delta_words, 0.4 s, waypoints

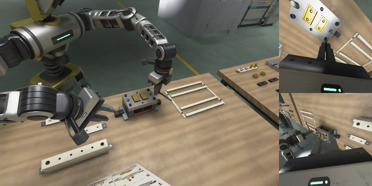R -74 389 290, 56 71 44, -55 71 -44, 28. L 120 475 498, 0 100 0, 69 0 72, 5. Base. Camera 627, 5 70 71, 100 -8 0

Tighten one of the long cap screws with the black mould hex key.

R right 0 L down 20 near 1 close 4 B500500500
